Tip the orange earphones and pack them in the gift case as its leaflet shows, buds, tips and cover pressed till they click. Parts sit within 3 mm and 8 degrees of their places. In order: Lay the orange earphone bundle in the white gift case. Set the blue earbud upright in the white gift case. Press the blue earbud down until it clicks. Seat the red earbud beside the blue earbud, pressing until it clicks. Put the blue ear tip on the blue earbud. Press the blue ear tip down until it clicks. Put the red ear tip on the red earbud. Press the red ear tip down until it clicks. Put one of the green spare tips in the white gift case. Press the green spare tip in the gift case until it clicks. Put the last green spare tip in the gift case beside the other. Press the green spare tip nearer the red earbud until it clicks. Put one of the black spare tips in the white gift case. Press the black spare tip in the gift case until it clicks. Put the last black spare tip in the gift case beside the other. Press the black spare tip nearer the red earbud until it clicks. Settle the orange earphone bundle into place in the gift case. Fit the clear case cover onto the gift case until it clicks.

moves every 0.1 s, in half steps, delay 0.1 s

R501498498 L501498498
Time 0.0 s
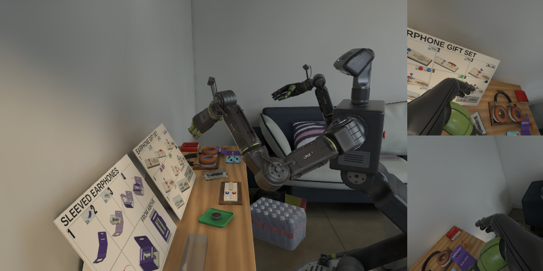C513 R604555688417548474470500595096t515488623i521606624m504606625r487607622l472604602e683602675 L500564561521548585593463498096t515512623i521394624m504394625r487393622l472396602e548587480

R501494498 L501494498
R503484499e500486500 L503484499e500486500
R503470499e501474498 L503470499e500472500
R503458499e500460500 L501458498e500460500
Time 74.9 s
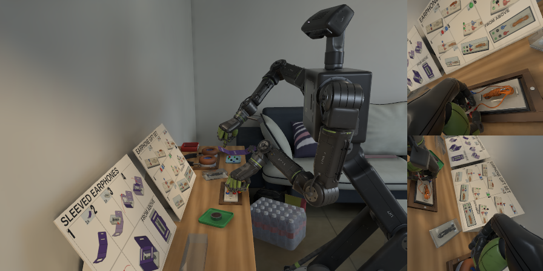C513 R522603618467594508428481433000t521544580i517547624m506544575r490541566l478539560e602518670 L529635550487599496594514531002t518465607i518440608m507456574r490460566l479461559e593610492

hold
Lt499495500i500505501
hold
Lt500500499i500505500
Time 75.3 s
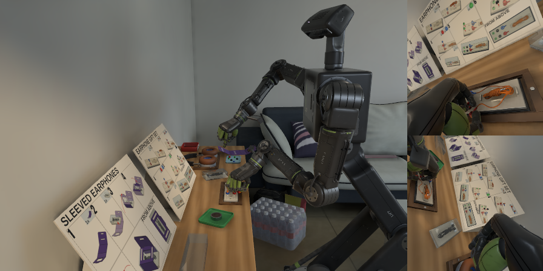C513 R523603618467594508428481433000t521544580i517547624m506544575r490541566l478539560e602518670 L529635550487599496594514530000t517464608i519444608m507456574r490460566l479461559e593610492

Li501505500
Lt501499498i500501499
Lt501497498i500501499m500500497r500500498l500500498
Lr500500497
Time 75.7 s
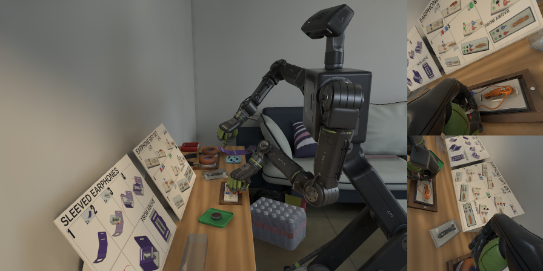C513 R522603618467594508428481433000t521544580i517547624m506544575r490541566l478539560e602518670 L529635550487599496594514530000t517464606i519447607m507456574r490460565l478461559e593610492

Li500502500m500500497r500500497l501500497
Lt500498500m500500497r500500497
Lm500500497r500500497l501499498
Lm500500497r500499498l500499498
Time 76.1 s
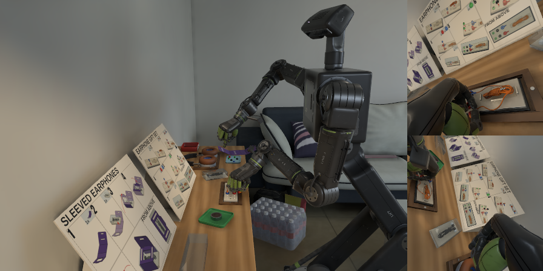C513 R522603618467594508428481433000t521544580i517547624m506544575r490541566l478539560e602518670 L529635550487599496594514530000t518462605i519448607m507456569r490460561l479460556e593610492

Lt500498500m500500497
L501496498r500499499l500500499
L501492498i500502499r499499499l500500499
L501488498498508499500
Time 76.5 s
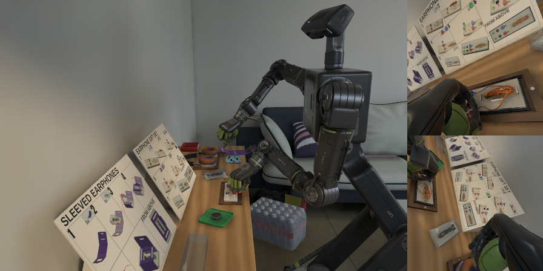C513 R522603618467594508428481433000t521544580i517547624m506544575r490541566l478539560e602518670 L529635550487599496594514530000t518462606i519448607m507456566r490459560l479460554e593610493

L498486499499518497500i500502499m500500501
L498490499501526494500
L499494502502530492500r500500501l501500501
L500496504501534494500e479498468
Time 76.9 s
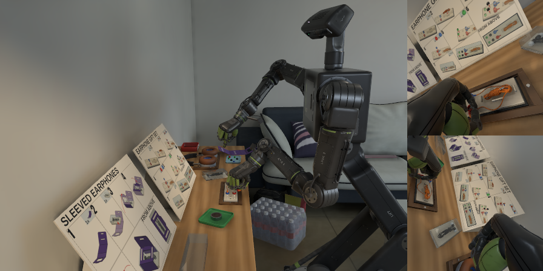C513 R522603618467594508428481433000t521544580i517547624m506544575r490541566l478539560e602518670 L529633551490600498599510513000t518462606i519448607m507456567r490459560l478459554e591610488

L500496504501532494500
L499500502501526494500
L501502498502518496500
L501502498501508498500
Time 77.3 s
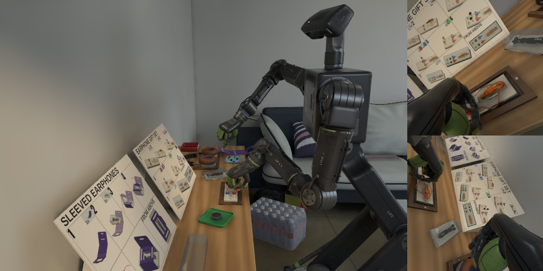C513 R522603618468594508428481433000t521544580i517547624m506544575r490541566l478539560e602518670 L529633551494600500600506494000t518462606i519448607m507456567r490459561l479459555e587609483

L501500498
hold
hold
L499502497
L497504496
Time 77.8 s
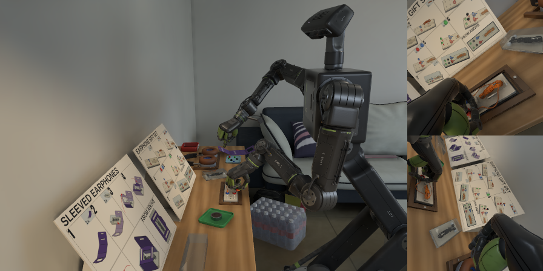C513 R522603618467594508428481433000t521544580i517547624m506544575r490541566l478539560e602518670 L529634552495600500600505493000t518462606i519448607m507456567r490459561l479459555e587609482

L497504496
L499502497
L501500498
hold
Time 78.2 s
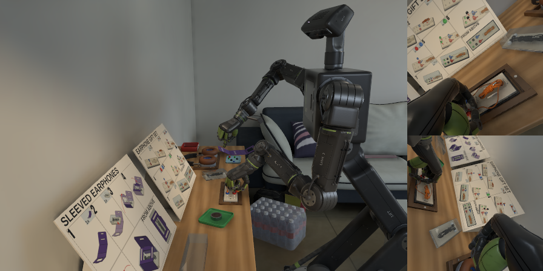C513 R522603618467594508428481433000t521544580i517547624m506544575r490541566l478539560e602518670 L528635551495600500600505493000t518462606i519448607m507456567r490459561l479459555e587609482

hold
Lt500499500i500501500
Lt500501500i500501500
Lt500502500i500498500
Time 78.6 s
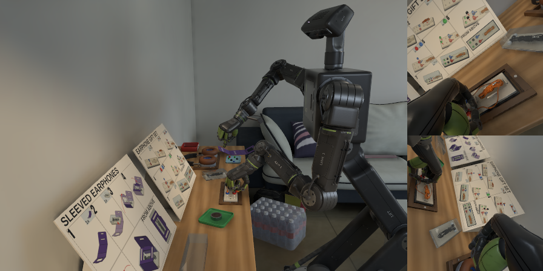C513 R522603618467594508428481433000t521544580i517547624m506544575r490541566l478539560e602518670 L528635551495600500600505493000t518462606i519448608m507456567r490459561l479459555e587609482

Lt500505500i499495500
Lt500506501i499491500m500500502r500500501l500500501
Lt500504500i499492500r500500502l500501502
Lt500502500m499499503l500502503
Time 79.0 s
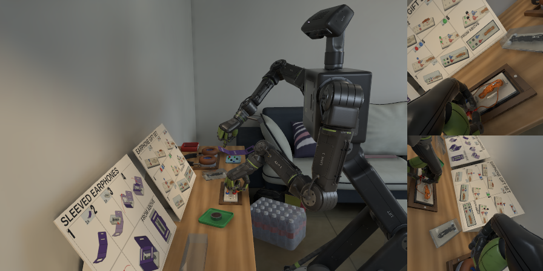C513 R522603618467594508428481433000t521544580i517547624m506544575r490541566l478539560e602518670 L528635551495600500600505493004t517468606i518440607m507456569r490459562l479460556e587609482

Lm499500505r500500502
Lm500501504r500500502l500500502
Lr500500502
Lm500500501r500500502l501500501
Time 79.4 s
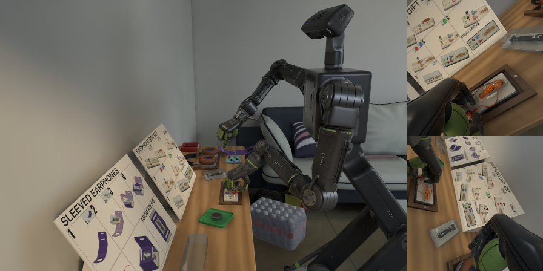C513 R522603618467594508428481433000t521544580i517547624m506544575r490541566l478539560e602518670 L528635551495600500600505493005t517468606i518438608m507457573r490459564l478461559e587609482

hold
L501496498r500501501
L501490498
L504482500500508500500
L511480501500524500500
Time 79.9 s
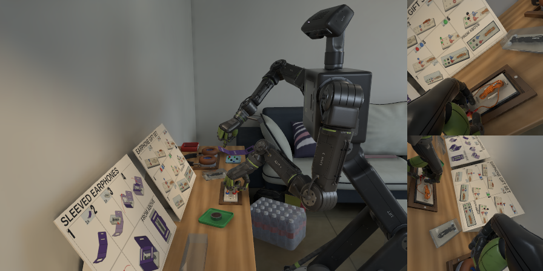C513 R522603618467594508428481433000t521544580i517547624m506544575r490541566l478539560e602518670 L528633552495600500599505491005t517468606i518438608m506457574r490460566l479461559e587609482

L514484499500534500500
L514488496500538500500
L512490495500530500500
hold
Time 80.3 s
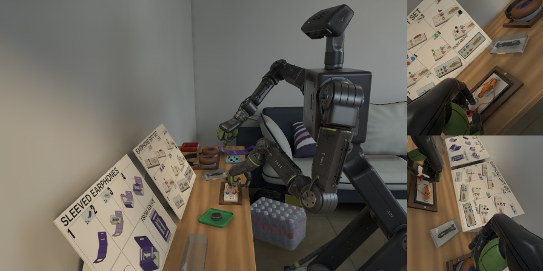C513 R522603618467594508428481433000t521544580i517547624m506544575r490541566l478539560e602518670 L531630551495600501594505467005t517468606i518438608m506457574r490460566l479461559e584608474

hold
hold
L503492499496510507500
L505486498492520514500e483492481
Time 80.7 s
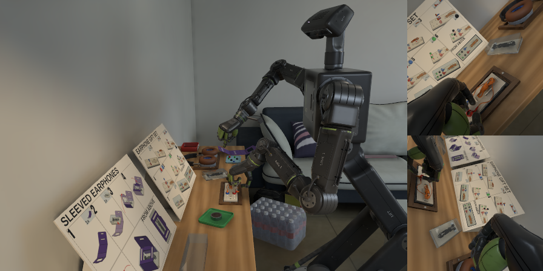C513 R522603618467594508428481433000t521544580i517547624m506544575r490541566l478539560e602518670 L531630552493600500593507463005t517468606i518438608m506457574r490460566l479461559e583607473

L506488497488524518500
L506492497487526520500
L505492498487526520500
L505490498487526520500
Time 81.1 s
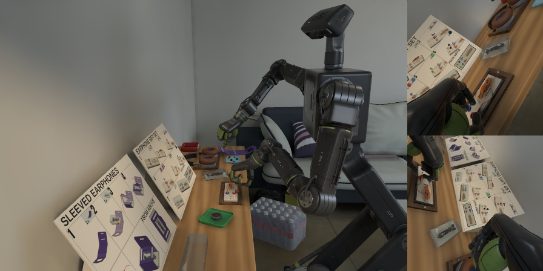C513 R522603618467594508428481433000t521544580i517547624m506544575r490541566l478539560e602518670 L532628551478597494582515445005t517468606i518438608m506457574r490460566l479461559e580605469

L506492497487528520500
L507494495487528520500
L506492497488526521500
L506492497488526521500
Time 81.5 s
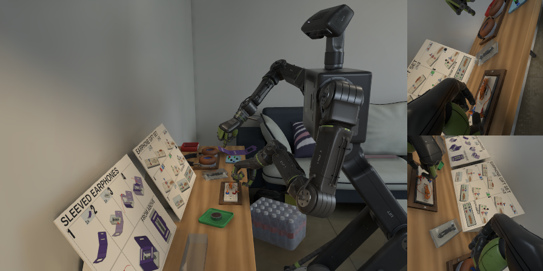C513 R522603618467594508428481433000t521544580i517547624m506544575r490541566l478539560e602518670 L532626551462592490567520428005t517468606i518438608m506457574r490460566l479461559e577603463

L505494496487528520500
L505498496487528520500
L505502496487526520500e482482474
L507504495487526520500
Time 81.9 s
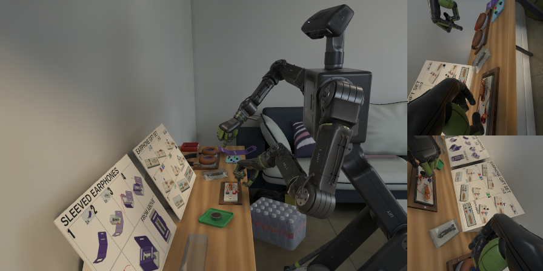C513 R522603618467594508428481433000t521544580i517547624m506544575r490541566l478539560e602518670 L532626550446584491547521414005t517468606i518438608m506457574r490460566l479461559e574600458

L507504495487528520500
L506504494487528520500
L506504494487526520500
L505506496487526520500
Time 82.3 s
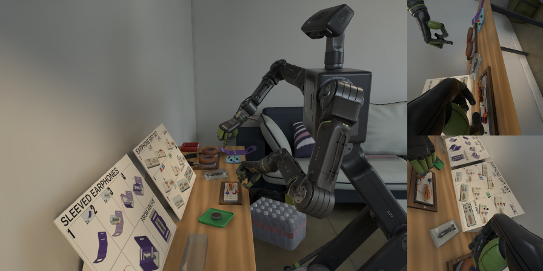C513 R522603618467594508428481433000t521544580i517547624m506544575r490541566l478539560e602518670 L533627550433574495526517405005t517468606i518438608m506457574r490460566l479461559e572596452

L505506496487526520500
L506506494487528520500
L504506493488528521500
L504504493489524519500
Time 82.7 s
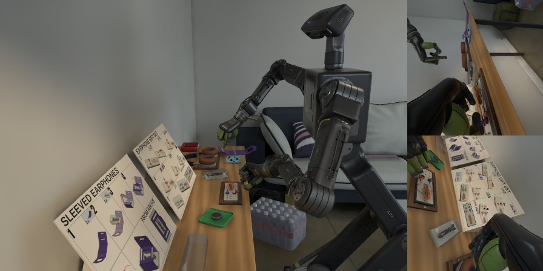C513 R522603618467594508428481433000t521544580i517547624m506544575r490541566l478539560e602518670 L533628549422562503503510401005t517468606i518438608m506457574r490460566l479461559e570592448

L503502495492516511500
hold
hold
hold
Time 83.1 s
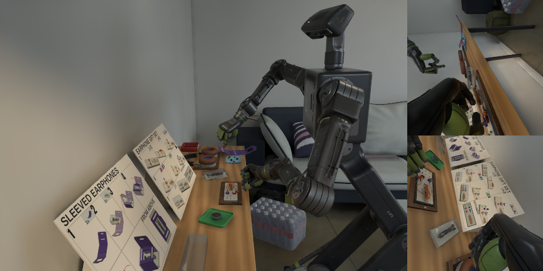C513 R522603618467594508428481433000t521544580i517547624m506544575r490541566l478539560e602518670 L533628549419558507496506400005t517468606i518438608m506457574r490460566l479461559e568591446

L491512500503498499500t500499500i500501500
L480524498503496499500t500497499i500503499m500500498r500499498l500499498
L478526499t500499500i500501500m500500501r500499500l500499500
L480518498t500498499i500502499m500500499r500500498l500500499e490498506
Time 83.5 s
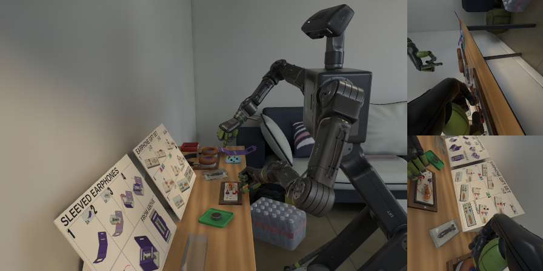C513 R522603618467594508428481433000t521544580i517547624m506544575r490541566l478539560e602518670 L530632549419559506498507400003t518466606i518439607m506457573r490459565l479460558e569592447

L489508499t500501501i500500501m500500502r500501501l500501501
Lt500499500i500502500m500499500
Lt500501501i500500501m500499501
hold
Lt500496500i501504500m500500501
Lt500498499i500503499m500501500
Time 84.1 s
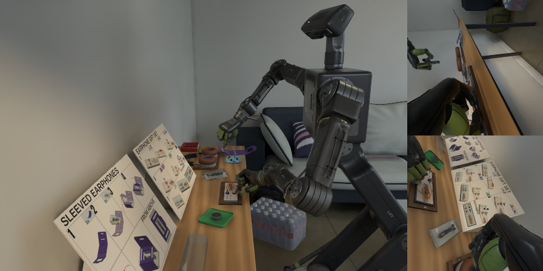C513 R522603618467594508428481433000t521544580i517547624m506544575r490541566l478539560e602518670 L528634549419559506498507400003t518466606i518440608m506456574r490460566l478461559e568591447

Lt500496500i500504500
Lt500500499i500502499
Lt500498500i500501500m500500501
Lt500501499i500502499m500499500
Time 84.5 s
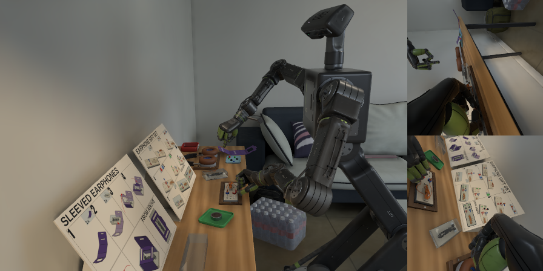C513 R522603618467594508428481433000t521544580i517547624m506544575r490541566l478539560e602518670 L528634549419559506498507400000t517463606i519443608m506457574r490460566l478461559e568591447

Lt501498499i501504498m500500498r500499498l501499498
Lm500500497r500500497
Lt500497499m500500497r500500497l501499497
Li500503499m500500497r500500497
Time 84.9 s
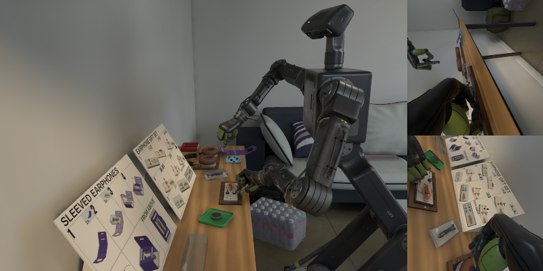C513 R522603618467594508428481433000t521544580i517547624m506544575r490541566l478539560e602518670 L528634549419559506498507400000t518464606i519445607m507457572r490460563l479461557e568591447

Lm500500497r500500497l500500498
Lt501496498m500500497r500500497l500500498
Lm500500497l500500498
hold
